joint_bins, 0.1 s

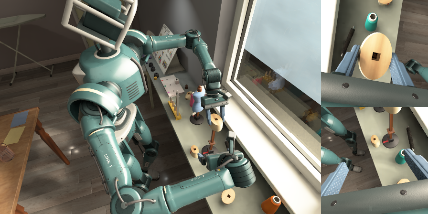R joints 64 52 -58 84 -64 91 -78, 469 -207 313, -22 65 -72, 95 32 0, 104. L joints 87 29 -94 101 -98 58 9, 479 -3 271, 19 -42 -89, -91 -42 1, 54. Torso joints 486. Base. Camera 391 -597 941, -20 68 -71, 98 20 -8

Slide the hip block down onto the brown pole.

128 128 128 128 128 128 128 241 123 127 126 126 123 124 128 120 128 128 128 128
